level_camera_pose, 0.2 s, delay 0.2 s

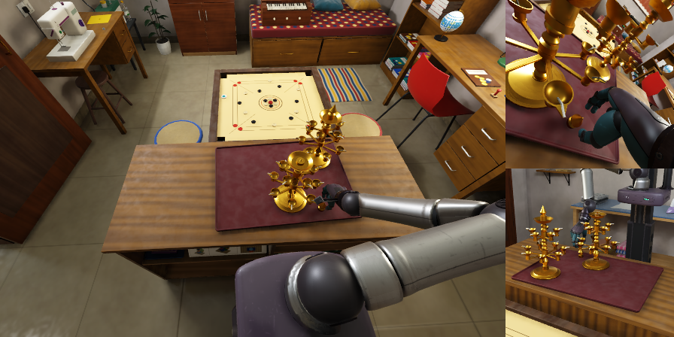R 315 857 438, 0 100 0, 4 0 100, 41, tips 15 19 124, 23 75 125, 6 75 125, -10 40 66, -22 39 59. Base. Head -6 54. Camera 1718, 0 81 58, 100 0 0
R579714360500600500504500600041t500500500i500500500m500500500r500500500l500500500 B500500500 E500500

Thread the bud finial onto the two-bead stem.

R577721360500600500504500600041r500500499
